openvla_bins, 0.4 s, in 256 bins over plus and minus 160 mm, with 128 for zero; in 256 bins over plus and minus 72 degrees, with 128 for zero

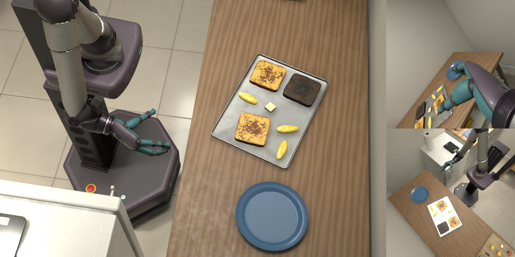R -99 1 1447, 89 -23 39, 38 85 -36, 96, tips 15 -12 123, 21 106 124, 4 106 125, -13 107 122, -28 104 102. Base. Camera 2355, -2 -48 -88

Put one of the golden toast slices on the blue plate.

169 66 227 87 86 57 255 128 128 128 128 128 128 128 128 128 128 128 128 128 128 128 128 128 128
